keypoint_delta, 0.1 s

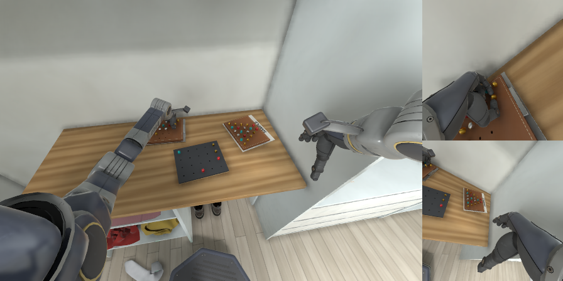R 247 323 235, 0 100 0, 18 0 98, 96, tips 15 -12 123, 21 106 124, 4 106 125, -13 107 122, -28 104 102. L -203 605 642, 0 100 0, 11 0 -99, 5, tips 18 -32 106, 19 -59 108, 7 -45 63, -10 -43 55, -22 -42 51. Base. Camera 620, 0 75 66, 100 0 0

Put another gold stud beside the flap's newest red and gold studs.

R500500500500500500500500500 L500499500501500496500500505t500500500i500498500m500500501r500500501l501501500 B500500500
